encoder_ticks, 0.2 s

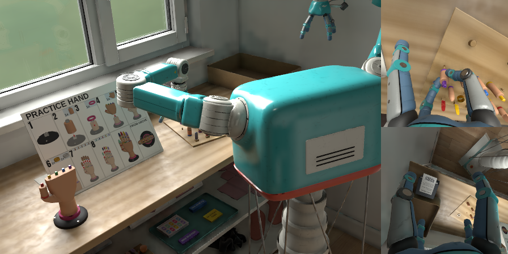R joints 130 78 -93 92 -57 105 131, 438 -324 328, 0 0 -100, 0 100 0, 126, tips 0 -73 123, 72 0 123, 0 72 123, -72 0 123. L joints 86 58 -74 95 -87 86 43, 509 238 56, 0 0 -100, 98 -21 0, 10, tips 0 11 122, 83 0 118, 0 -12 122, -84 0 118. Torso joints 299. Base. Camera -935 692 797, 84 -28 -46, -35 -93 -7
3522,2936,987,3093,1397,3241,3543,126,0,-73,123,72,0,123,0,72,123,-72,0,123,3025,2713,1201,3134,1064,3024,2536,10,0,11,122,83,0,118,0,-12,122,-84,0,118,299,0,0,2048

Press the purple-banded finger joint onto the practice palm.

3522,2936,987,3093,1397,3241,3543,126,0,-73,123,72,0,123,0,72,123,-72,0,123,3027,2714,1202,3134,1065,3026,2536,0,0,-3,113,79,0,120,0,8,109,-78,0,121,299,0,0,2048
